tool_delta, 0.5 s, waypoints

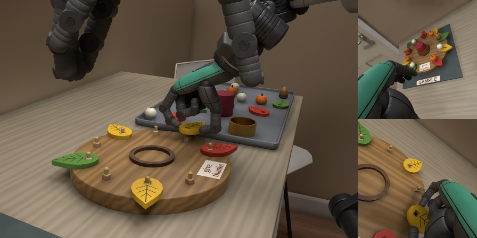R 34 244 641, 0 100 -4, -89 2 46, 23, tips 17 21 107, 17 72 107, 7 45 63, -10 42 56, -22 42 51. L -6 50 262, 0 100 0, 100 0 -7, 96, tips 15 12 123, 21 -106 124, 4 -106 125, -13 -107 122, -28 -104 102. Base. Camera 282, 2 32 95, 100 -6 0

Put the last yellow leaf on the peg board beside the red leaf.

R500500511500500500485t501512497i502489496m500499500r500500500l501500500 L500500500 B500500500
